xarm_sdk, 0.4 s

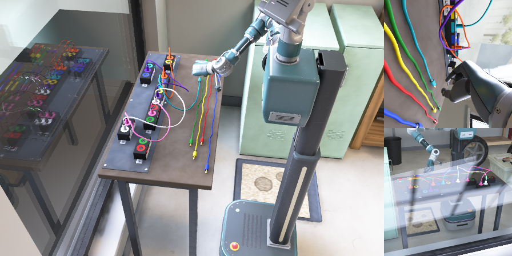R 407 -462 54, 12 -75 -65, 99 14 3, 9, tips 15 30 124, 16 64 125, 6 43 74, -10 40 66, -22 39 60. Base. Camera 196 1061 1120, 12 -72 -69, -99 -16 0
arm.set_servo_cartesian([406.6, -462.2, 54.1, 177.7, 49.2, 96.5])
arm.set_gripper_position(76)
arm.move_thumb(15.2, 30.0, 123.9)
arm.move_index(15.6, 64.0, 125.1)
arm.move_middle(5.9, 43.2, 73.9)
arm.move_ring(-9.7, 40.1, 65.9)
arm.move_little(-21.7, 38.8, 59.9)
base.move(0.0, 0.0, 0.0)

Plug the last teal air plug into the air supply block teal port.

arm.set_servo_cartesian([409.8, -460.8, 36.6, 177.1, 49.1, 96.0])
arm.set_gripper_position(74)
arm.move_thumb(15.3, 29.4, 124.0)
arm.move_index(15.2, 64.0, 125.1)
arm.move_middle(5.7, 43.3, 74.1)
arm.move_ring(-9.7, 39.5, 65.5)
arm.move_little(-21.5, 39.2, 59.2)
